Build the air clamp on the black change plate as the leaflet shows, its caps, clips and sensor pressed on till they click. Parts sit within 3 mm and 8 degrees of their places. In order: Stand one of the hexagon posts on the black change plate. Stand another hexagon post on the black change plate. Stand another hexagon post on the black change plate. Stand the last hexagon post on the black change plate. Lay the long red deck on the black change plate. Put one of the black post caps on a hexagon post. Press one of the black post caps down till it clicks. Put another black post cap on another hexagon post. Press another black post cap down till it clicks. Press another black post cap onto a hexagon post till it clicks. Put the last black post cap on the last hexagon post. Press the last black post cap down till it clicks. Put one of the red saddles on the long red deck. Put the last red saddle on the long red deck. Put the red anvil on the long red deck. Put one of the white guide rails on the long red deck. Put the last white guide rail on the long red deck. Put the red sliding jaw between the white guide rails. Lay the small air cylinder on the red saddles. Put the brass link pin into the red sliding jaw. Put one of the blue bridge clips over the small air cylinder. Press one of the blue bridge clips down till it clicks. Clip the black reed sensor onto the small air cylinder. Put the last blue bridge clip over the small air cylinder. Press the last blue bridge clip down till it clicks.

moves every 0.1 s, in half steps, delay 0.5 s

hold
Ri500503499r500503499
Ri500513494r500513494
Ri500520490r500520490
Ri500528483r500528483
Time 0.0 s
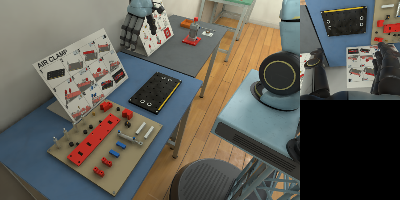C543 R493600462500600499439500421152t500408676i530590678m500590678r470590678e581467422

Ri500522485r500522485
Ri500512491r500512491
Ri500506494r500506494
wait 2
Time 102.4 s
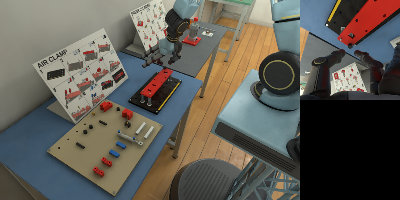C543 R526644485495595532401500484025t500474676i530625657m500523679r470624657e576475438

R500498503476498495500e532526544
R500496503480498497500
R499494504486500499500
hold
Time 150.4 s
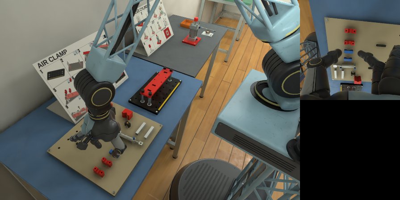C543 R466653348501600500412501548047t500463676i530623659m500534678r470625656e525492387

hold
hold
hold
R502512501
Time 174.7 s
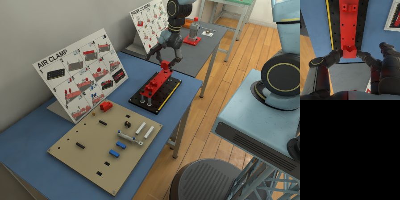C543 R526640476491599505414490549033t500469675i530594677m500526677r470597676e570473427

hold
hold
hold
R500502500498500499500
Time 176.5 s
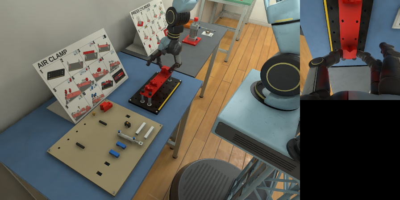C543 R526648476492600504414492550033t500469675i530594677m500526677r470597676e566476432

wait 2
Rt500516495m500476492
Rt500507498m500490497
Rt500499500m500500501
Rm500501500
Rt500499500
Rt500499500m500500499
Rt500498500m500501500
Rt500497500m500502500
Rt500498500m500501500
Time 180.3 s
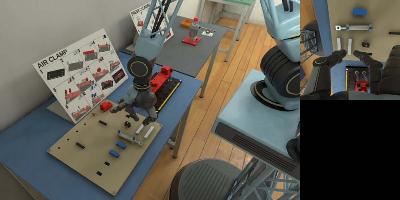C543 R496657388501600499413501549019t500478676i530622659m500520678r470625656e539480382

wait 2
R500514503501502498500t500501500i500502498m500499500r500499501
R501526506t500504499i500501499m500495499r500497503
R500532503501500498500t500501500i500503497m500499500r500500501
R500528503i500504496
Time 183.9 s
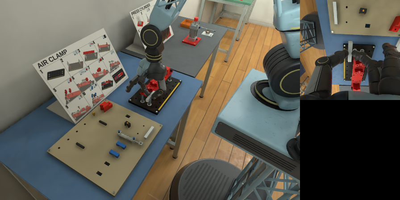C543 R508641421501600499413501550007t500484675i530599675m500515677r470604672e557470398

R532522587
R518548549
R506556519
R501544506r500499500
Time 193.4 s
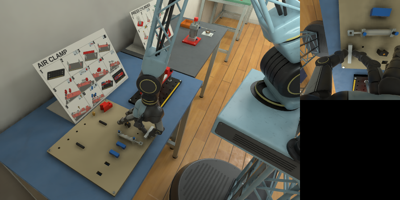C543 R504666381502600500413502550009t500483676i530625657m500515679r470624657e532485378

R504422528i500492506r500492506
R507408558i500492505r500492505
R511424596i500492505r500492505
R514448621i500494504r500492505
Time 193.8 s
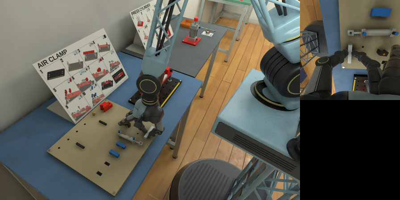C543 R504666381502600500413502550007t500484676i530619662m500514678r470619662e532485378

R515466636i500493504r500492504
R515470639500500500500
R517472638i500498501r500496502
R515472636i500498501r500495502
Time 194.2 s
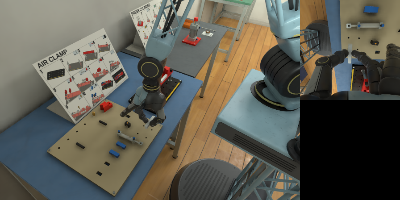C543 R505651388501600500413501550007t500484676i530609669m500514678r470610669e547474380

R515472636
R516474635
R515488629
R512504617502500501500
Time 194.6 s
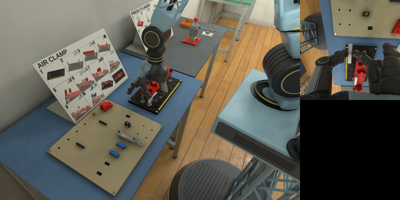C543 R508641419501600499413501550007t500484676i530600674m500514678r470599674e558469398

R509534582
R505556544
R501554516
R499538504
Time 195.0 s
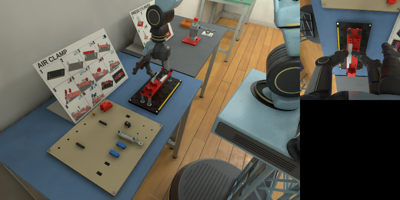C543 R511636445501600499413501550007t500484676i530599675m500514678r470595676e561470407

R501520498
R501508498
hold
hold
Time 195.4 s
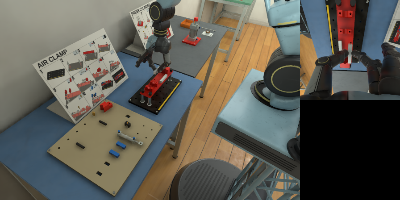C543 R513644464501600498413501550007t500484676i530599675m500514678r470595676e556477421

hold
hold
hold
R500500500502500501500
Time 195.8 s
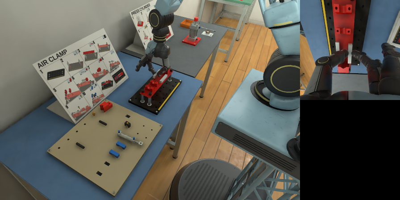C543 R513647464500600499413501550007t500484676i530599675m500514678r470595676e554478423

R500502497503500502500
R501504496
R501506498
R500506500
R500508500
R500508500
R500510500
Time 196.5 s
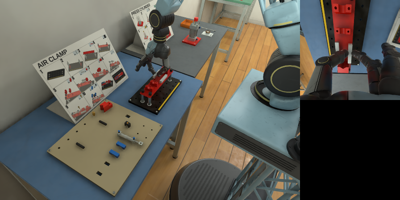C543 R513648464499600500413499550007t500484676i530599675m500514678r470595676e554478422

R500510500
R500508500
R500506500
R500500500
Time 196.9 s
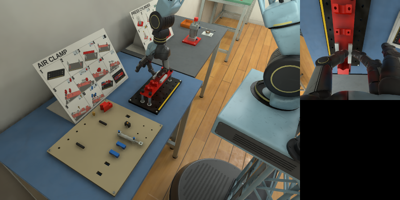C543 R513649463499600501413499550007t500484676i530599675m500514678r470595676e553479423

hold
hold
hold
hold
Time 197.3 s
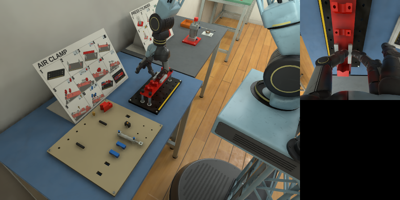C543 R513651463499600501413499550007t500484676i530599675m500514678r470595676e552480424

hold
Rt500505498i500499500m500492497
Rt500502499m500497499
Rt500499500i500501500m500501500
Ri500501500
Rt500499500m500501500
Rt500499500m500501500
Rt500497500m500503500
hold
Rt500497500
hold
Rt500497500
R500496500
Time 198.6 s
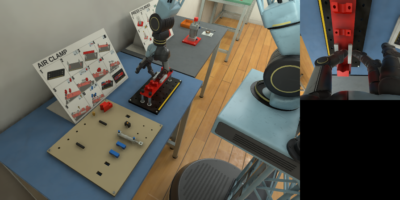C543 R513651463499600501413499550011t500482676i530599675m500517678r470595676e552480424

R500490500t500497500m500501500
R501474498t500496500i500512492m500505500r500514493
R500460497500496500500t500493500i500514491m500508500r500520489
R487454488501474498500t500492500i500515490m500510500r500522486
R471458478501450498500i500515489m500507500r500515489
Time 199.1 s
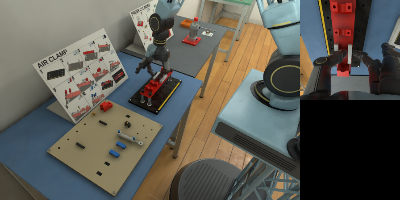C543 R513651463499600501413499550017t500478676i530599675m500519678r470595676e552479423

R456474469500436500500i500512491r500511491
R449492464498430499500i500508493r500507494
R448504463498428499500i500504497
R447506460500428500500
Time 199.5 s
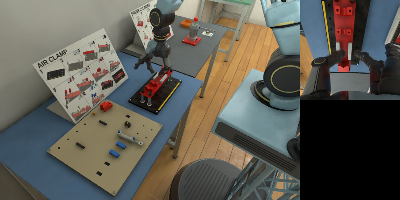C543 R513644463499600501411499546027t500473676i530610668m500524678r470610669e555477421

R448504459500428500500r500501499
R448504459500428500500
R447506460500430500500
R448506463500430500500
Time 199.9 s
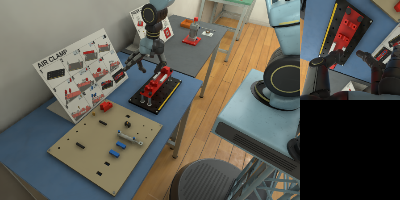C543 R503640456499600500400499499037t500469676i530623658m500529678r470623658e558475419

R449506462500428500500
R447506460499428502500
R447506460499428502500
R449506462500430500500
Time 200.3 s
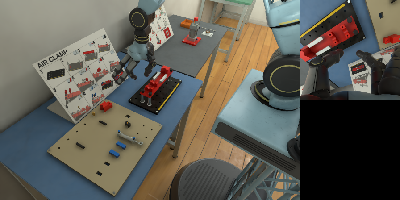C543 R492641447500600500416500446037t500469676i530624657m500529678r470624657e555477421

R449504462500430500500
R448506459500428500500
R447506460500428500500e473526512
R447506460500428500500e470528513
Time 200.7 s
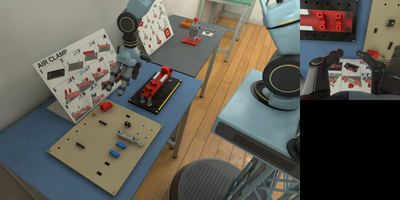C543 R479643437500600500463500407037t500469676i530624657m500529678r470624657e549482425

R447508460500430500500
R450512463500430500500
R456524465499430502500
R464534471499436502500
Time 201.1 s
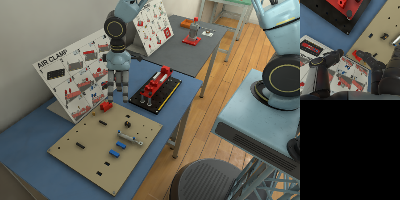C543 R468644429501600500517500402037t500469676i530624657m500529678r470624657e544488429

R479534484500460500500
R492530494
R498518496500498503500
hold
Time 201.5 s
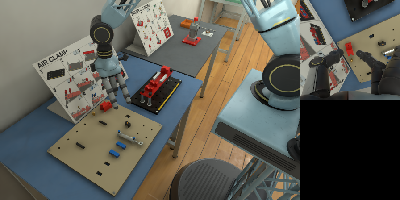C543 R457647420501600500566499425037t500469676i530624657m500529678r470624657e537495433

R502500501
R500500503
hold
hold
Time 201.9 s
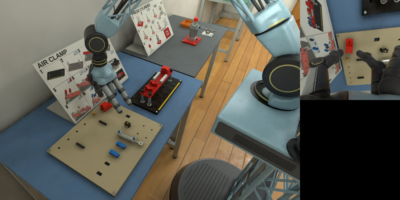C543 R454653418501600500579499438037t500469676i530624657m500529678r470624657e533500435

hold
R500514500
R497528500498502499500
R497534500
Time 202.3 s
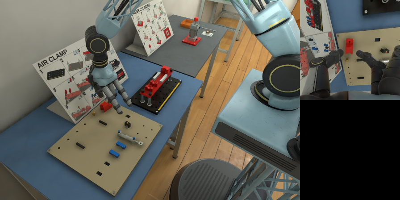C543 R454653418500600500579500438037t500469676i530624657m500529678r470624657e532501435

R499532502
R502524501
R500518500t500502500m500498500
R500510500m500497499
R501506498t500507498i500497503m500490497r500497503
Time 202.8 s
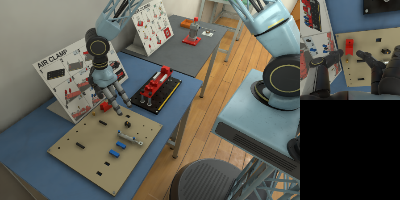C543 R454656418501600500578499438037t500469676i530624657m500529678r470624657e531503436

Rt500502500i500500499m500498500r500501500
R500502500t500504500i500501499m500497501
Rt500503501m500499502
Rt500504501m500496501
